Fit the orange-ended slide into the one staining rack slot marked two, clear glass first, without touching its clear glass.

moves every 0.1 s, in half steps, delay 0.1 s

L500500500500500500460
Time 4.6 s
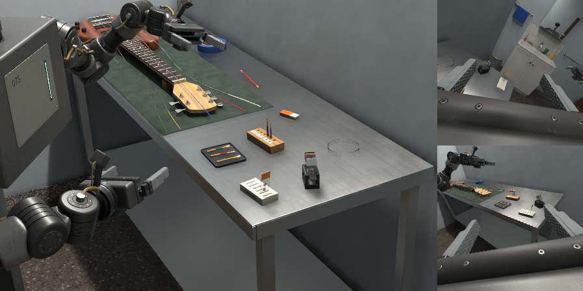C527 R454681568540511591591485462110e369683475 L485669716563511423428472437110e390699773

L518506487503494503460
L544516471506484509460
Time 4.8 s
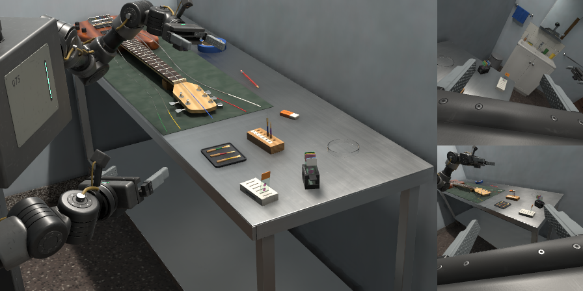C527 R454681568540511591591485462110e369683475 L485669716563511423428472437110e390699773

L570528450511476512460
L586534438514470515460
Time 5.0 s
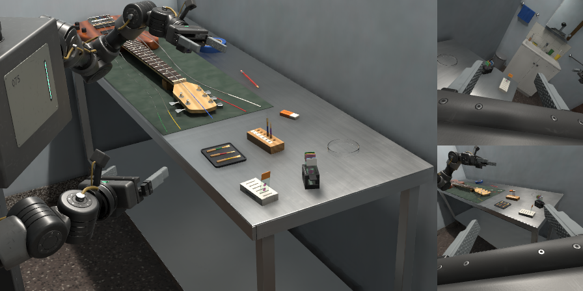C527 R454681568540511591591485462110e369683475 L490671713567515427433471432081e393698774

L583534436514468515472
L570530442512470514500
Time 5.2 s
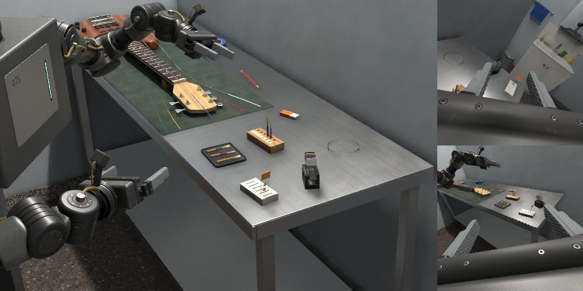C527 R454681568540511591591485462110e369683475 L499675706573522435441472424053e400694775

L557528447512472514500
L546526452511476512500
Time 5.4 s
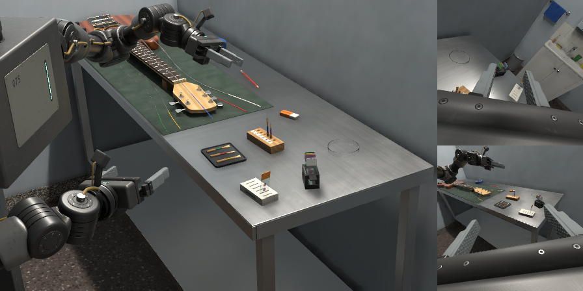C527 R454681568540511591591485462110e369683475 L505678701578528443450472418046e408688777

L537524460509478510500
L532524461506480509500e586496464
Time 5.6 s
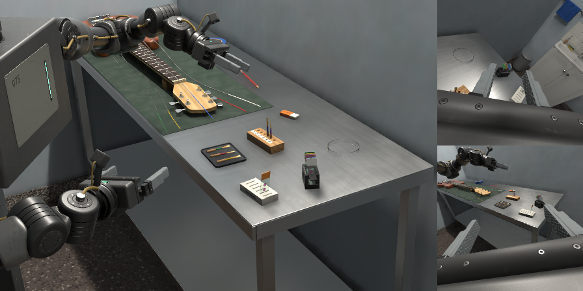C527 R454681568540511591591485462110e369683475 L509680696581533451458474413046e416680777

L529522460509480510500e601520448
L529524452509480512500
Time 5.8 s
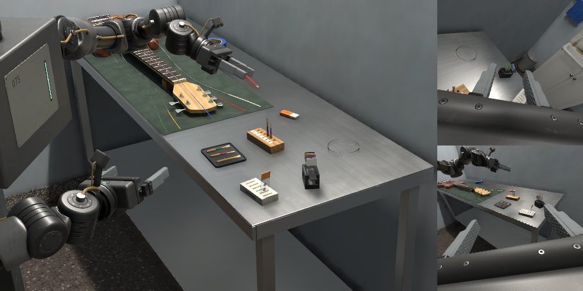C527 R454681568540511591591485462110e369683475 L512683693583537457465474410046e424678775

L531526443511476512500
L528526439511476512500
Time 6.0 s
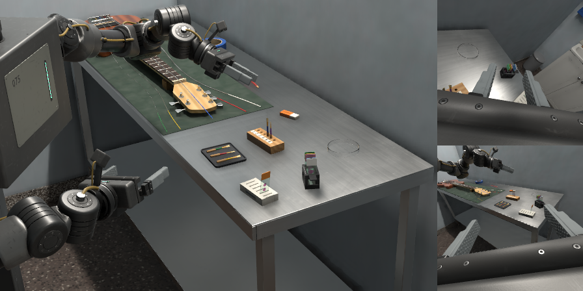C527 R454681568540511591591485462110e369683475 L515685688584541464472476407046e434681769

L522518447510480508500e614452418
L514514457508486508500e586416446
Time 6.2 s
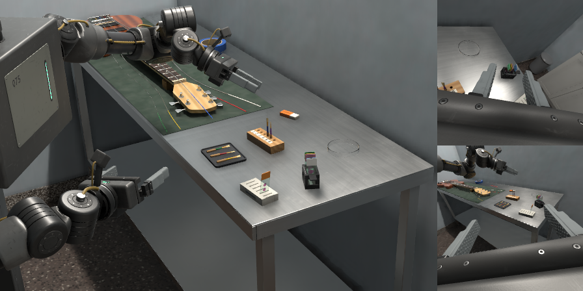C527 R454681568540511591591485462110e369683475 L518688682585545472480478404046e448681759

L509512469506488507500e565388461
L505514472506488507500e560376458
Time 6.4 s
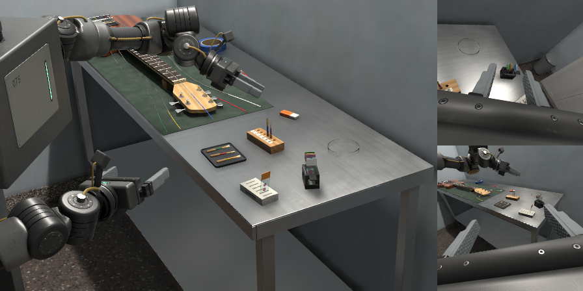C527 R454681568540511591591485462110e369683475 L519689678585547477485480403046e457674753

L507516469506488509500e559370446
L508516465506488509500e558364426
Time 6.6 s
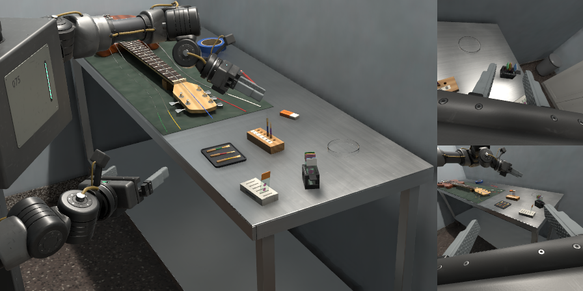C527 R454680568540511591591485462110e369683475 L520690675585549481489481402046e462662750

L505520462506484509500e555354398
L503520462506484509500e549358373
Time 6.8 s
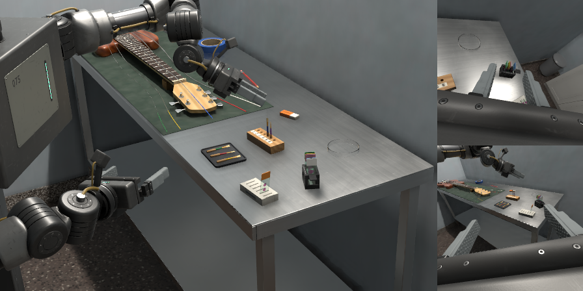C527 R454681568540511591591485462110e369683475 L521692671584552485493483402046e468650743

L503518462509482510500e539378365
L502518458509482510500e529404357
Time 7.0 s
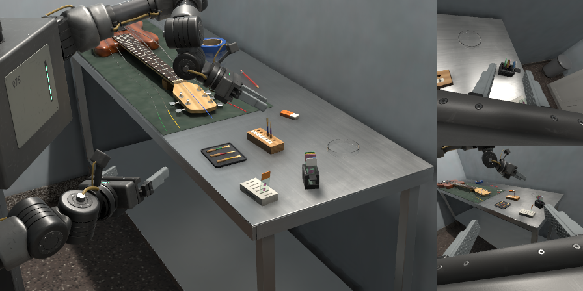C527 R454681568540511591591485462110e369683475 L521693667584554491499485401046e473636732

L498526441512478514500e521416320
L492532419514472515500e508426284
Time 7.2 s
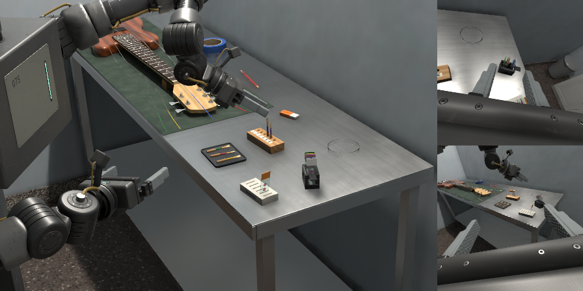C527 R454681568540511591591485462110e369683475 L521695663582557498506488401046e476626719

L486536402514466517500e490444268
L477538397514466517500e468466277
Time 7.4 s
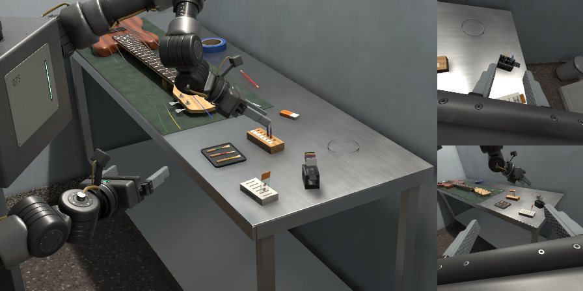C527 R454681568540511591591485462110e369683475 L521699655579561508516493402046e477619699

L472540402514466517500e451484294
L473544416514466517500e442504316
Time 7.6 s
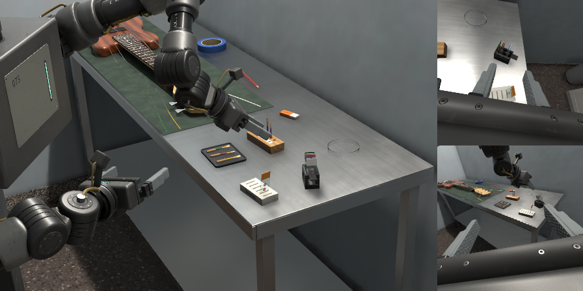C527 R454681568540511591591485462110e369683475 L519702645574564520527499404046e475615677

L481552441514466517500e457534360
L492562469513468518500e479560408
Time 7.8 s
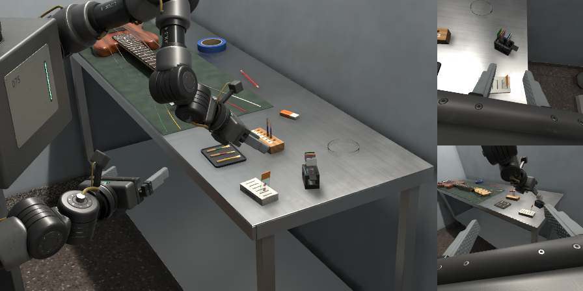C527 R454681568540511591591485462110e369683475 L516707637567567532539505408046e469615658

L501564496510474516500
L507556513509478512500
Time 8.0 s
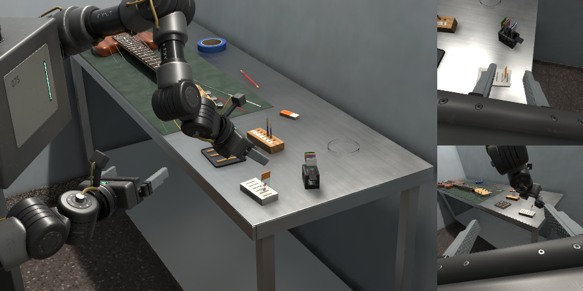C527 R454681568540511591591485462110e369683475 L516713635559569542548511413046e467620648

L505534513506486507500
L501514506
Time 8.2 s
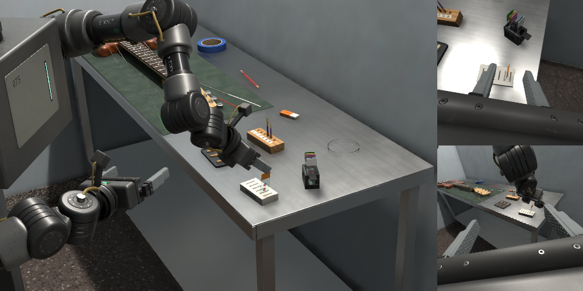C527 R454681568540511591591485462110e369683475 L517718636554570548553516417046e467627645

hold
hold
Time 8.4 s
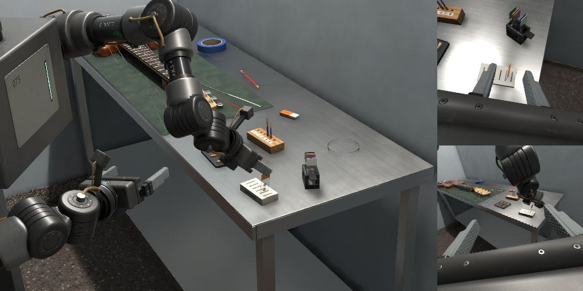C527 R454681568540511591591485462110e369683475 L517719637553570549554517418046e467629644

hold
hold
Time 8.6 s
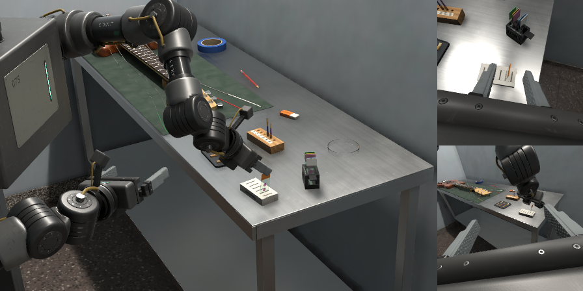C527 R454681568540511591591485462110e369683475 L517719637553570548554517417046e467629644

L507508504500502500475
L513514509
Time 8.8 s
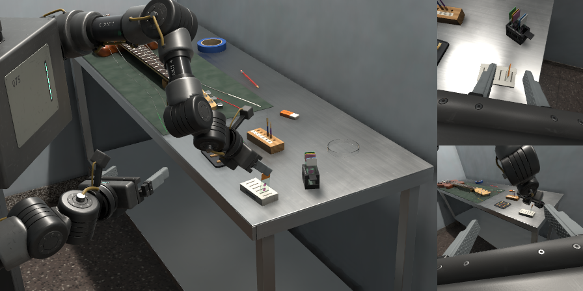C527 R454681568540511591591485462110e369683475 L517719637553570548554516417046e467629644

L518520514
L516518515
